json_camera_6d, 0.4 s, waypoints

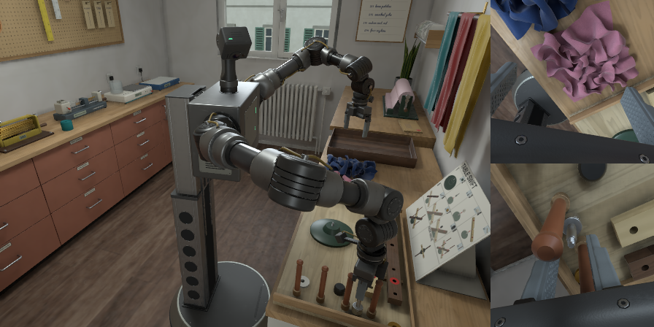R 317 345 855, 0 89 45, 55 -38 75, 30. L 506 -153 1449, 0 89 45, 42 41 -81, 110. Base. Camera 789, 0 -89 -45
{"right": {"position": [0.317, 0.345, 0.855], "rotation": [-0.838, -0.241, 0.490, 0.546, -0.378, 0.748], "gripper": 0.030}, "left": {"position": [0.506, -0.153, 1.449], "rotation": [0.906, -0.192, 0.377, 0.423, 0.407, -0.809], "gripper": 0.110}, "base": [0.000, 0.000, 0.000]}

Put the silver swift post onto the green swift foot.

{"right": {"position": [0.316, 0.362, 0.865], "rotation": [-0.833, -0.251, 0.494, 0.554, -0.371, 0.746], "gripper": 0.030}, "left": {"position": [0.506, -0.152, 1.448], "rotation": [0.906, -0.192, 0.377, 0.423, 0.408, -0.809], "gripper": 0.110}, "base": [0.000, 0.000, 0.000]}
